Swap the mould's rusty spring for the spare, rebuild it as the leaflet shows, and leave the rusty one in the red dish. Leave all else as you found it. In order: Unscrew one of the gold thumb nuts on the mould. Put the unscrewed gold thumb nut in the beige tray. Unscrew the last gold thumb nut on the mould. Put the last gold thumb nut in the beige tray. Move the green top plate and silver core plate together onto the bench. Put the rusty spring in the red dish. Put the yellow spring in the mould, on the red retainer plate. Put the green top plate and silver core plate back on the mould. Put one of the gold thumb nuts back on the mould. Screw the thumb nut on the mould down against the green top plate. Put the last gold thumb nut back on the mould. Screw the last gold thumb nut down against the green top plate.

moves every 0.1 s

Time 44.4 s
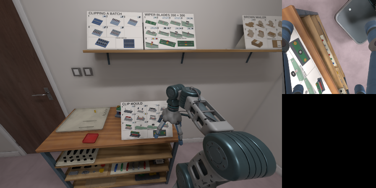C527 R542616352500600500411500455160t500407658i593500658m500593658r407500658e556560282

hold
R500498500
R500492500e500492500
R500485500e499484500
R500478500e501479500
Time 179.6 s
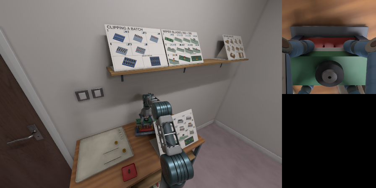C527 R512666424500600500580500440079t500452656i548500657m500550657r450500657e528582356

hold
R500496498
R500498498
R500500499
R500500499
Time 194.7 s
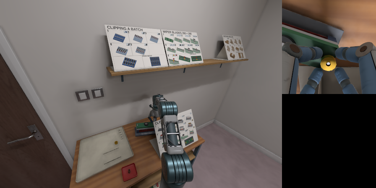C527 R535670427500600500598500480040t500470657i529500657m500529657r469500657e537583358

R499500500500440500500r501500500
R499500500500440500500
R500500500500441500500e505506499
R500500500500441500500
R500500500499441500500
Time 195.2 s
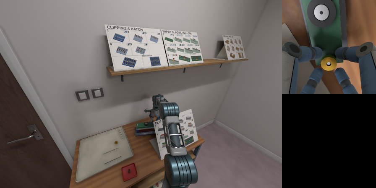C527 R534670427500600501570499571040t500470657i529500657m500530657r470500657e539585357

R500499500499441500500
R500500500500441500500t500502500i499500500m500498500r502500500
R500500499500441500500t500508500i493500500m500492500r508500500
R500500500500442500500t500503499i495500498m500494498r506500498e504505499
R500500500500458500500t500504500i496500500m500495500r505500500
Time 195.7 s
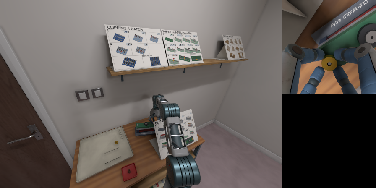C527 R534669427500600500469500595032t500475657i526500657m500526657r474500657e541586357

R501500500500482500500t500504500i497500500m500496500r504500500
R500500500500496500500t500503501i503500501m500502501r503500501
Rt500499500i501500500m500499500r501500500
R500501500500501500500t500503498i493500497m500492497r506500497
R499501500500518500500t500505497i490500496m500490496r508500496
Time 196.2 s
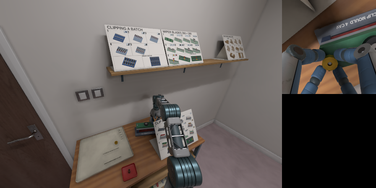C527 R535670427500600500445500583027t500477657i525500657m500523657r479500657e541587357

R499500500500542500500i492500497
R499500500500556500500t500505498i492500497m500491496r508500496
R499499500500560500500t500506497i490500496m500490495r510500495e498498500
R499499500500560500500t500508497i489500495m500488494r512500494
R500500500500560500500t500509496i488500494m500486493r514500493
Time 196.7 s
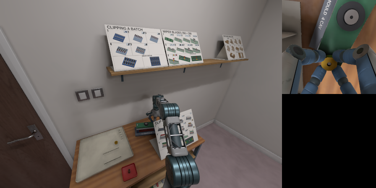C527 R534670427500600500536500593024t500478656i522500656m500521656r479500656e540585357

R500499500500560500500t500510496i486500494m500485493r516500493
R500499500500560500500
R500499500500560500500i486500494
R500499500500560500500r516500492e498498500
R500500501501560500500
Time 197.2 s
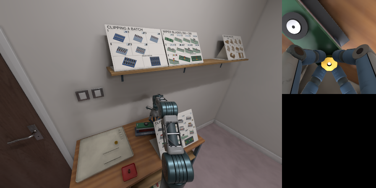C527 R534670427500600499600500509023t500479656i522500656m500521656r480500657e538583358

R500499501501560500500
R500499501500560500500
R500500501500560500500e497498501
R500500500500561499500m499484492
R500499500500560500500t500508496i487500494m499486493r514500492
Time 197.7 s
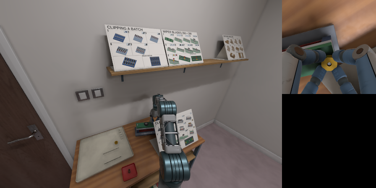C527 R534670427500600500552500415023t500479656i522500656m500521656r480500657e535582359

R501500500500541500500t500504498i494500497m500494497r507500497
R501499500500514500500t500499500i501500500m500501500r499500500
R501499500500483500500t500498500i503500500m500503500r497500500
R500500500500457500500t500496500i504500500m500504500r496500500
R500500500500444500500t500494500i506500500m500506500r493500500e506503499
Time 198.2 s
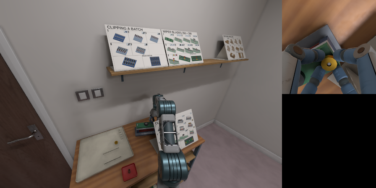C527 R534670427500600500547500412030t500476656i525500656m500524657r476500657e535581359

R500500500500441500500t500494500m500506500r493500500
R500500499500440500500t500496501i503500501r495500501
R499500500500440500500
R500500500500441500500
R501500500500441500500r501500500e506505498
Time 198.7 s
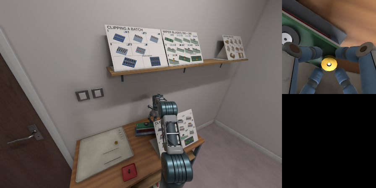C527 R534670427500600500600500502041t500470657i530500657m500530657r469500658e537583358

R500500500500441500500m500500501r501500500
R500500500500441500500
R499500500500441500500
R500500500500441500500
R500500500500441500500e505506499
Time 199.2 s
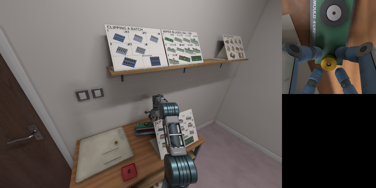C527 R534670427500600500544500590042t500470657i530500657m500530658r470500658e539585358

R500500500500440500500t500502500i498500500m500497500r503500500
R500500500500441500500t500511500i490500500m500494500r506500500
R500500500500442500500
R500500500500458500500t500505500i495500500m500494500r506500500
R500500500500482500500i500500499m500494500r506500500
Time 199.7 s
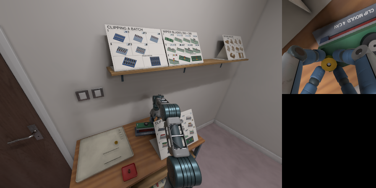C527 R534670427500600500452500588029t500478658i523500658m500525658r475500658e541586357

Rt500505498i494500498m500495498r505500498
R500500500t500509496i487500495m500490495r510500495
Rt500511495i485500493m500488493r512500493
R500500500500517500500i486500494
R500499501500541499500m500489495
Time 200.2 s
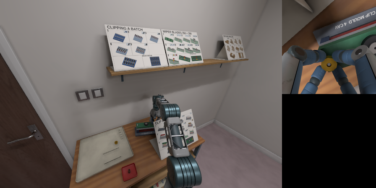C527 R534670427500600500453500588024t500479657i521500657m500522657r478500657e541586357

R500499501500556499500t500510496i486500493m500488494r512500494e497499501
R500499501500560500500t500511495i484500492m500486493r514500493
R501499500500560500500t500512494i482500491m500484492r516500492
R500499500500560500500
R501499500501561500500
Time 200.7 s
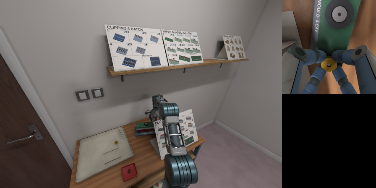C527 R534670427500600499546500589023t500480657i521500657m500522657r478500657e539585358

R501499500501560500500e499497500
R501499500500560500500
R501499500500560500500
R501499500500560500500
R500499500500560500500
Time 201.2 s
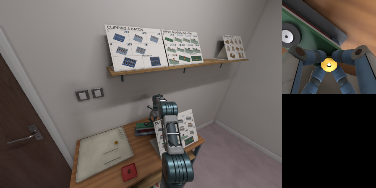C527 R534670427500600500599500487023t500480657i521500657m500522657r478500657e538583358

R500499499500560499500e497498500
R500499499500560499500
R500499499500560500500
R500499499500559500500t500511495i484499492m501486493r514499493
R500499499500541500500t500505498i492500497m500493497r506500497
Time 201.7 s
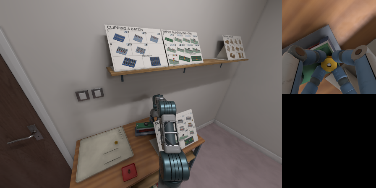C527 R534671427500600500543500409023t500480657i521500657m500522657r478500657e535582359

R500499499500514500500t500499500i501500500m500501500r499500500
R500499499500483500500t500497500i503500500m500503500r497500500
R500499500500457500500t500496500i504500500m500504500r496500500
R500500500500444500500t500493500i507500500m500507500r493500500
R500500500500441500500t500493500m500505500e506505499
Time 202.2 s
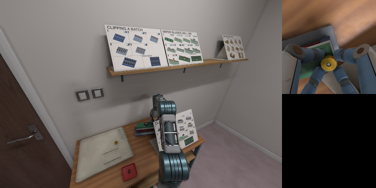C527 R534670427500600500565500424034t500474657i526500657m500527657r473500657e536582359

R500500500500441500500t500496500r497500500
R500500500500441500500
R499500500500440500500
R500500500500440500500
R501499500500441500500e506504499
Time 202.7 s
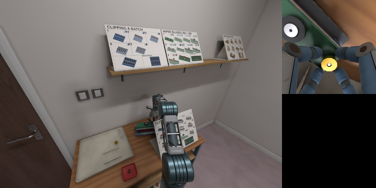C527 R534670427500600500597500524041t500470657i530500658m500530657r470500657e538583358

R500499500500441500500
R500500499499441500500
R499500500499441500500
R500500500500441500500
R500500500500441500500t500502500i498500500m500499501r501500501e504505497
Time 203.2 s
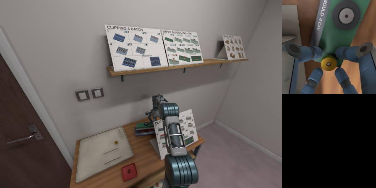C527 R534670427500600500533500594041t500470657i530500658m500530657r470500657e540585357

R500500500500441500500t500509500i492500500m500492500r508500500
R500500500500441500500t500504499i494500498m500495499r505500499
R500500500500458500500t500505500i495500500m500495500r505500500
R500500500500482500500t500504500i496500500m500496500r504500500
R500500500
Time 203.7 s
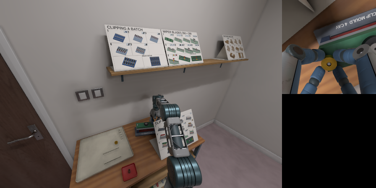C527 R534670427500600500444500583027t500477657i523500657m500523657r476500657e541587357

Rt500501500i499500500m500498500r502500500
Rt500504498i493500497m500493497r507500497
R500500500499518500500t500509495i486500493m500487493r513500493
R500500500499542500500t500508496i487500494m500488494r512500494
R500500500500556500500t500508496i487500493m500487494r512500494e499498500
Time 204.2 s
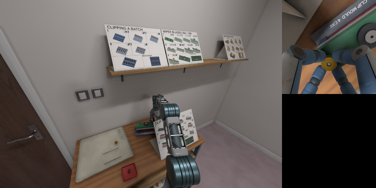C527 R534670427500600499471501596024t500479657i522500657m500521656r479500656e540586358

R500499500501560499500t500509496i485500493m500486494r513500494
R500499500500560500500t500510495i484500492m500484492r515500492
R500499500500560500500i483500492
R500499500500560500500
R500499500500560500500e499498500
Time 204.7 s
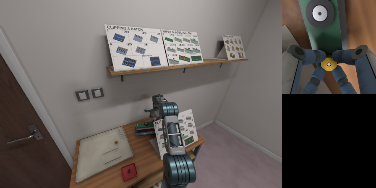C527 R534670427500600499580500560023t500479656i521500657m500521656r479500656e539584358

R500499500500560500500
R500499500501560500500
R500499500500560499500
R500499500500560500500
R500499500500560500500e498498500
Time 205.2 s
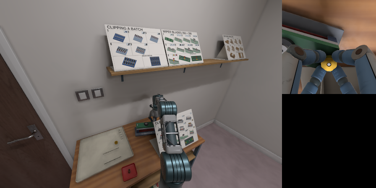C527 R534670427500600500589500455023t500479656i521500657m500521656r479500656e537583358

R500499500500560500500
R500499500500560499500
R500499500500560499500t500509496i485500493m500486493r514500494
R500499500500541500500t500504498i493500497m500493497r506500497
R500499500500514500500t500499500i501500500m500501500r499500500
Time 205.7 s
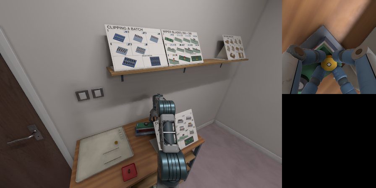C527 R534670427500600499519500402024t500478656i521500657m500522657r478500657e534582359

R500499500500483500500t500497500i503500500m500502500r497500500
R500499500500457500500t500496500i504500500m500504500r496500500e506502498
R500500500500444500500t500494500i507500500m500506500r494500500
R501501499500441500500m500506500
R499501500500441500500t500497501
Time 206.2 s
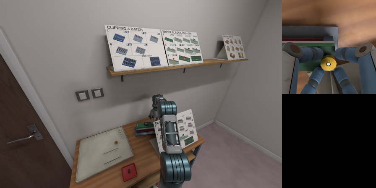C527 R534670427500600500586499449038t500472657i529500657m500529657r472500657e536583358

R499500500500441500500t500498501r498500501
R500500500500440501500e507504498
R500500500500440501500
R501500500500441500500
R500500499500441500500
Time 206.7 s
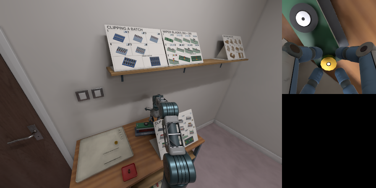C527 R534670427500600500584500554041t500470657i530500657m500530657r470500658e539584358

R499500500500441500500m500500501
R501500500500441500500e505506500
R500500500499441500500
R500500500499441500500t500502500i499500500m500497500r503500500
R500500500500441500500t500510500i490500500m500494500r511500500
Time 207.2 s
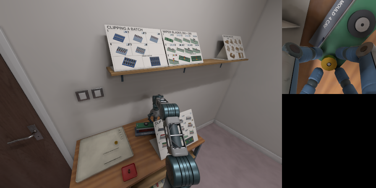C527 R534670427500600500490500600038t500472657i529500657m500529658r472500658e540586358

R500500500500442500500t500508500r505500500
R500499499500458500500i496500500m500494500r506500500
R500500500500482500500i496500500m500494500r504500500
R500500500500496500500t500504498i496500498m500495498r506500498
Rt500508497i489500495m500491495r511500495
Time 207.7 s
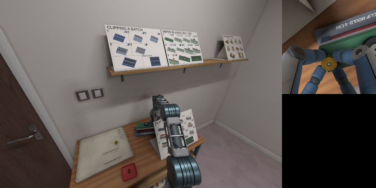C527 R534670427500600500444500583026t500478658i522500658m500523658r478500658e541587357

R500500500500501500500t500509496i487500494m500488494r513500493
R500500500500518500500e501502500
R500499501500542500500m500489495
R500499501500556500500t500508496i486500493m500488494r513500493
R500499501500560500500t500510495i484500492m500486493r515500492
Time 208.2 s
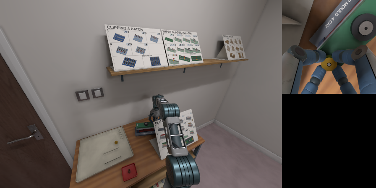C527 R534670427500600499492501600023t500479657i521500657m500522657r479500657e540586358

R500499500501560499500t500511494i483500491m500485492r517500491e498497500
R500499500501560499500t500511495
R500499500501560500500
R500499501500560500500
R500499500500560500500
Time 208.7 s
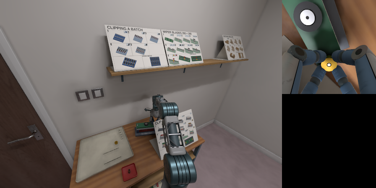C527 R534671427500600499591500541023t500480657i521500656m500521657r479500657e539585358

R500499500500560500500
R500499500501560500500
R500499500500560500500e498498500
R500499500500560500500
R500499500500560500500
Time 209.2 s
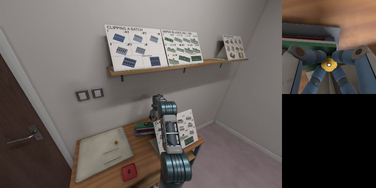C527 R534671427500600500577500436023t500480656i521500656m500521657r479500657e537583359

R500499500500560499500
R500499500500559499500t500509496i485500493m500486494r516500493
R500499500500541500500t500504498i493500497m500494497r507500497e499499499
R500499500500514500500t500499500i501500500m500501500r499500500
R500499500500483500500t500497500i502500500m500502500r497500500
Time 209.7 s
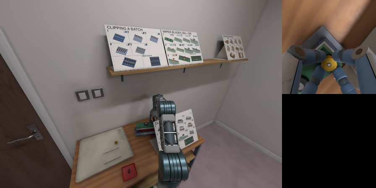C527 R534670427500600500523500403026t500478657i522500657m500523657r477500657e535582359

R500499500500457500500t500496500i504500500m500504500r496500500
R500500499500444500500t500493500i507500500m500507500r493500500
R500501499500441500500i507500500m500507500
R499500500500441500500i504500500m500503500r496500500
R500500500500441500500t500498501e507505499
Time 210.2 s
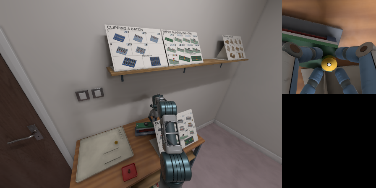C527 R534670427500600500595500469040t500471657i530500657m500530657r470500657e536583358

R500500500500440500500
R501500500500440500500
R500500500500441500500
R499500500499441500500
R500500500499441500500
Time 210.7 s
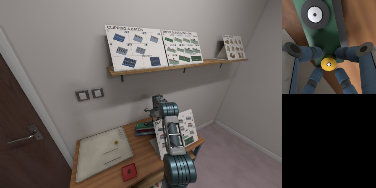C527 R534670427500600500578500563041t500470658i530500657m500530657r470500657e539585358

R500500500500441500500e505506499
R500500499500441500500
R501500499500441500500t500503500i499500500m500499500r502500500
R499500500500441500500t500506500i490500500m500490500r511500500
R499500501499441500500r510500500
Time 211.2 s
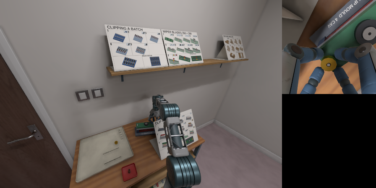C527 R534670427500600500469500595032t500474658i525500657m500525657r475500658e540586357

R501499500499458500500t500506500i496500500m500496500r505500500
R500500500500482500500t500506499r500500499
Rt500504498i494500497m500494497r507500497
R500500500500500500500t500507496i486500494m500486494r515500494
R500500500500501500500t500507496i485500493m500484493r516500493
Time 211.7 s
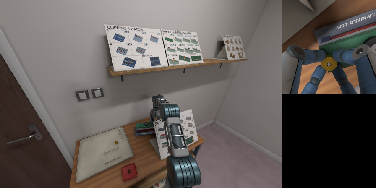C527 R534670427500600500445500583025t500478657i523500657m500522657r478500657e541587357

R500499500500518500500i487500494m500487494r513500494e501502500
R499499500500542500500
R499499500500556500500t500507497i486500494m500486494r514500494
R499499500500559500500t500509496i484501492m500484492r516501492
R500499500500560500500t500510495i482501491m500483491r518501491
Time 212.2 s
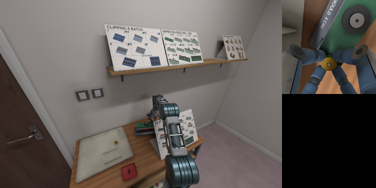C527 R534670427500600500525500597025t500478657i522500657m500522657r478500657e540586358

R500499500500560500500i482501491e499498500
R500499500501560500500r518501491
R500499500501560500500i482501492r518501491
R499499500500560500500
R499499501500560500500
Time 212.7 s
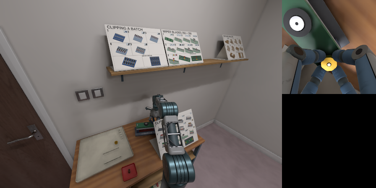C527 R534670427500600500598500520025t500478656i522500657m500522657r478500657e538584358

R500499500500560500500e498498501
R500499500500560500500
R500499500500560500500i482501491m500482492r519501491
R500499500501560500500i482501491r519501491
R500499500501560499500t500509496i482501491r519501491
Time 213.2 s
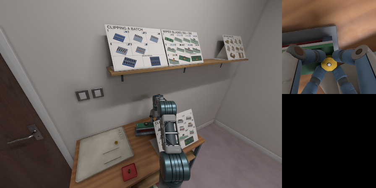C527 R534670427500600500561500421024t500478656i522500657m500522657r479500657e536582358

R500500500500559500500t500508497i484501492m500484492r517501492e497498501
R500499501500541500500t500504499i493501497m500493497r508501497
R500499501500514500500t500499500i501500500m500501500r499500500
R500500500500483500500t500498500i503500500m500503500r497500500
R500500500500457500500t500496500i504500500m500504500r496500500
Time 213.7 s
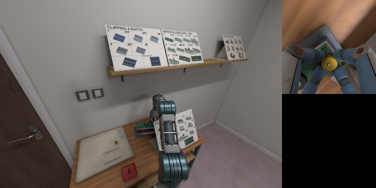C527 R534671427500600500538500407029t500476657i524500657m500524657r476500658e535582359

R500500500500444500500t500494500i506500500m500506500r493500500
R500500500500441500500m500505500
R500500499500441500500e507505499
R500500499500441500500
R500500500500441500500
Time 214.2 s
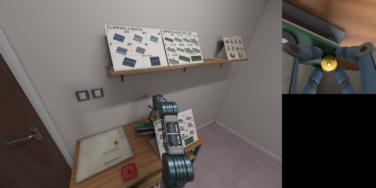C527 R534670427500600500600500491040t500471657i530500658m500530657r470500658e537583358

R500500501500441500500t500499501
R499500500500440500500
R501500499500441500500
R500500500499441500500e504506500
R500500500499441500500
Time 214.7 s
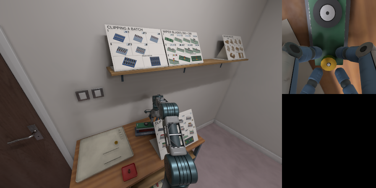C527 R534670427500600500553500585041t500470658i530500658m500530657r470500658e539585358

R500500500500441500500
R500500500500441500500t500503500i497500500m500498500r503500500
R499500500500441500500t500506500i489500500m500490500r506500500e504506499
R500500500500441500500t500506500i495500500m500490500
R501500499500458500500t500506500i494500500m500495500r506500500
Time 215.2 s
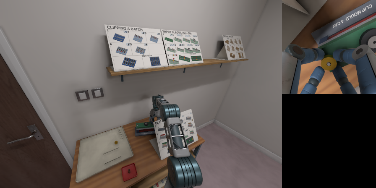C527 R534670427500600500459500591029t500475658i524500658m500523658r474500658e541587357

R500500500500482500500t500506500i499500500m500497500r506500500
Rt500503498i495500498m500496498r504500498
Rt500505496i490500495m500489495r509500495
Rt500507495i486500493m500486493r511500493
Ri487500494
Rt500507497
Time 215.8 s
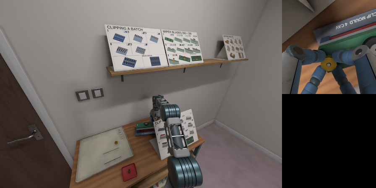C527 R534671427500600500445500583023t500478656i521500657m500520657r479500656e541588357

R500498500r511500495
Rt500508497i487500494m500487494
hold
Ri486500494r512500495
Rm500486493
R500498500500507500500i486500493
R500498500500529500500
R500498500500550500500m500485493
R500498500500559500500t500510496i484500492m500484492r514500493
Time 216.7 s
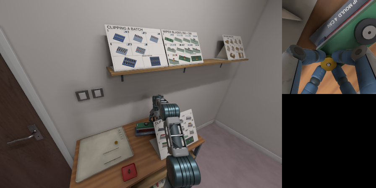C527 R534671427500600500492500600023t500478657i521500657m500520657r479500657e540586357

R500498499500560500500m500483492r515500493e498497501
R500498499500560500500
R500498499500560500500t500510495m500483491
R499499500500560500500i483500492
R499499500500560500500e498498501
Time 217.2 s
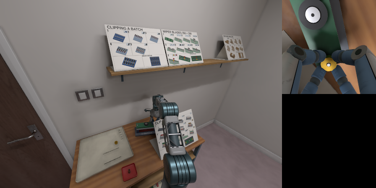C527 R534671427500600500586500551022t500479656i520500657m500520657r479500657e539584358

R499498500500560500500
R500498499500560500500
R499498500500560500500
R499498500500560500500
R499498500500560500500e497498500
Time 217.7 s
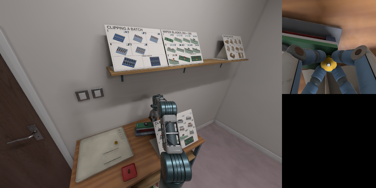C527 R534671427500600500589500455022t500479656i520500657m500520657r479500657e537583359

R499499500500560499500
R499499500500560499500
R499498500500552500500t500506498i489500495m500488495r510500496
R499498500501527500500t500501500i497500499m500497499r502500499
R499499500501498500500t500498500i501500500m500502500r498500500
